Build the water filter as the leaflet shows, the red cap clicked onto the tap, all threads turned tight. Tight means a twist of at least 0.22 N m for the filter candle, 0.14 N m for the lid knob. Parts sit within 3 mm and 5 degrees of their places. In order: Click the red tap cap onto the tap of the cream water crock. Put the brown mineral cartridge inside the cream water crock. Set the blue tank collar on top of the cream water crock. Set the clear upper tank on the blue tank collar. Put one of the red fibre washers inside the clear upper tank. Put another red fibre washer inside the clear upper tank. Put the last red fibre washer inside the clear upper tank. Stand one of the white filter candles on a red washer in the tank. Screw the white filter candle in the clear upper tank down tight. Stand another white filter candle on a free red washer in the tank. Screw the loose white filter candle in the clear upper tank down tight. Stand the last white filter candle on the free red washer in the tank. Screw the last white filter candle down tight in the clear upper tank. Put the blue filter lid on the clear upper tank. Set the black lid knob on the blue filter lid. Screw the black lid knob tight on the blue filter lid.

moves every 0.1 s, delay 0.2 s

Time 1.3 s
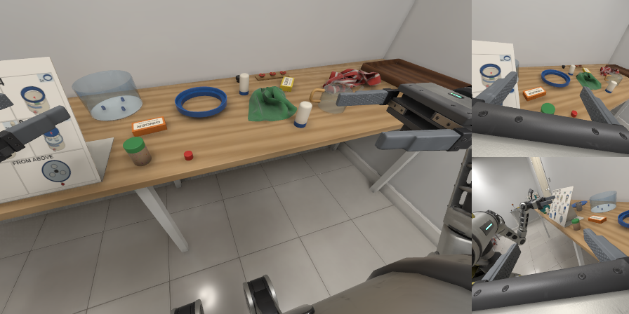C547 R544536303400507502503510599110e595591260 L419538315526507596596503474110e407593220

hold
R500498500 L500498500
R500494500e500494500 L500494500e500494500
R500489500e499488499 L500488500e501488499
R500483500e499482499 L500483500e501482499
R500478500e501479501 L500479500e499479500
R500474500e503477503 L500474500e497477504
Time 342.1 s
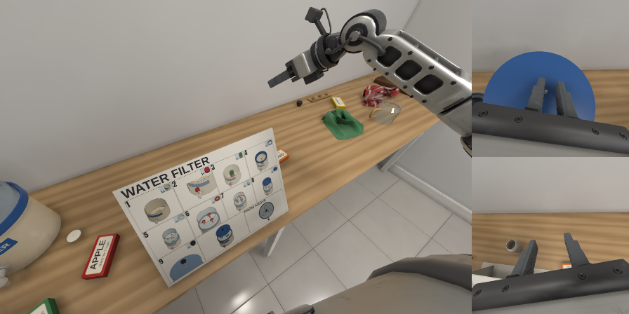C547 R530555377445565553569500572047e606544298 L336570300480561577597500525020e376520194

L527471517498506499500
L527473517498506500500e495521508
L530487518498506500500e493533513
L529500518498506499500e494539517
L518504512e497527513
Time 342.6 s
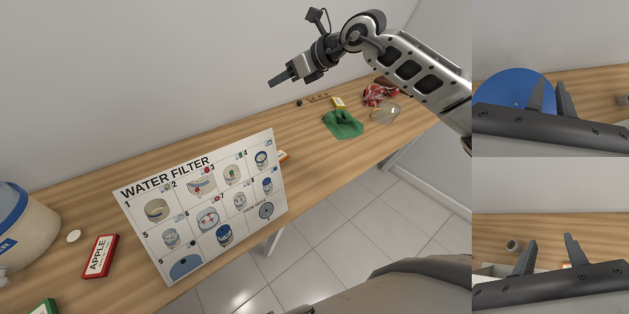C547 R530555377445565553569500572047e606544298 L350554309488564576599500515020e375522197

Le499510505
L501500500
hold
hold
hold
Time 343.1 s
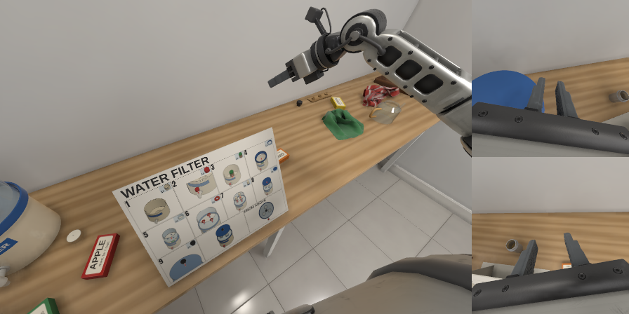C547 R530555377445565553569500572047e606544298 L357555313491565575599500511020e374533202

hold
L500501500
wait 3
B497500497
B488500489
B476500477
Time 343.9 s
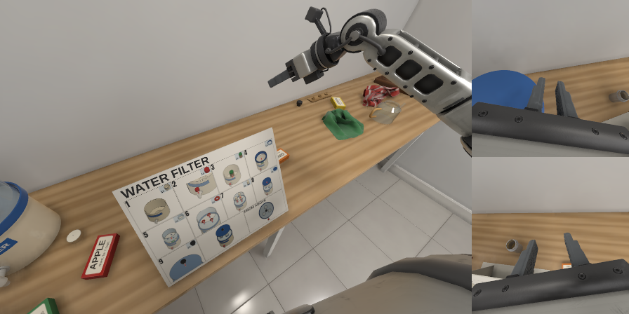C547 R530555377445565553569500572047e606544298 L357555313492565575599500511020e374533201

L502498498 B464501466
R503498498 L502498499 B454502456
B446503448
B440503442
L501499499 B437503440
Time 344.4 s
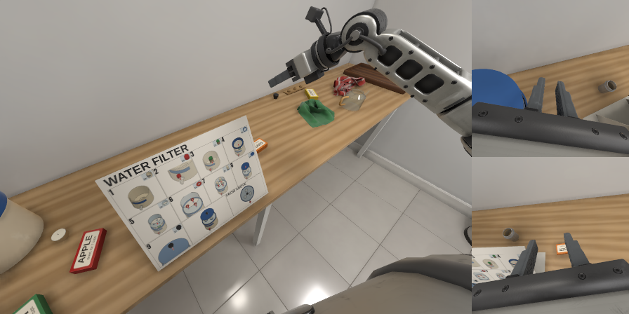C547 R531555377445565553569500572047e606544298 L357555313492566575599500511020e374533201

R500500499 B437503440
B439504441
L499501501 B444504446
B451503453
B461501462
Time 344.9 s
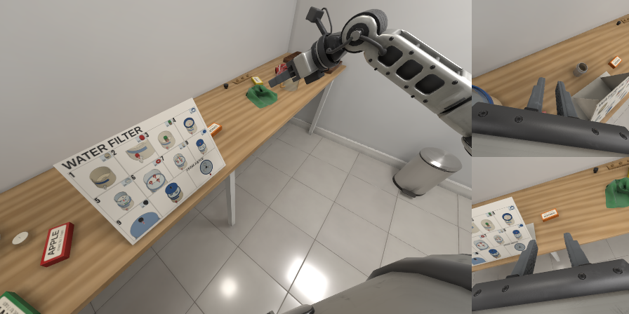C547 R531555377445565553569500572047e604544303 L357555313492565575599500511020e373534202

L499501500 B472500472
L498501500 B484500484
R497501502 B496500493
B507500492
B517500483
